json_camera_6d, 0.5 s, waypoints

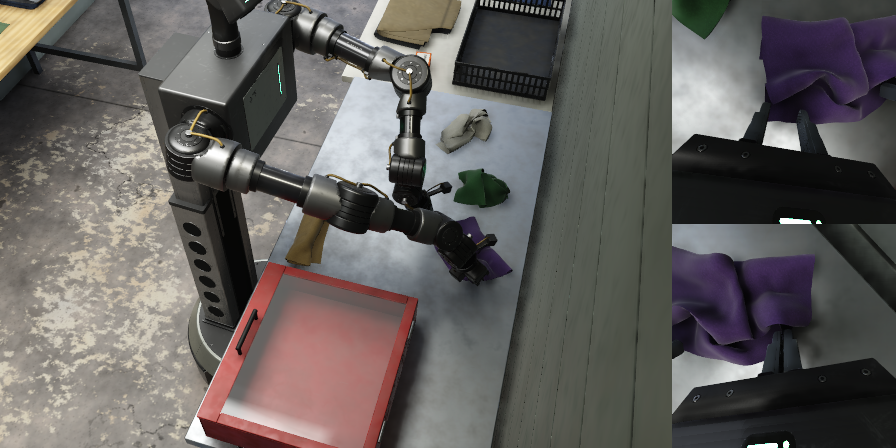R 363 136 1862, 34 36 87, 66 57 -49, 2. L 278 18 1948, 44 54 72, 10 76 -64, 38. Base. Camera 1545, -3 -64 -77
{"right": {"position": [0.363, 0.136, 1.862], "rotation": [0.673, -0.738, 0.045, 0.658, 0.570, -0.493], "gripper": 0.002}, "left": {"position": [0.278, 0.018, 1.948], "rotation": [0.892, -0.352, -0.284, 0.099, 0.765, -0.637], "gripper": 0.038}, "base": [0.000, 0.000, 0.000]}

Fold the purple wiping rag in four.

{"right": {"position": [0.362, 0.138, 1.864], "rotation": [0.675, -0.736, 0.046, 0.656, 0.571, -0.493], "gripper": 0.001}, "left": {"position": [0.279, 0.022, 1.948], "rotation": [0.890, -0.365, -0.274, 0.117, 0.763, -0.636], "gripper": 0.038}, "base": [0.000, 0.000, 0.000]}
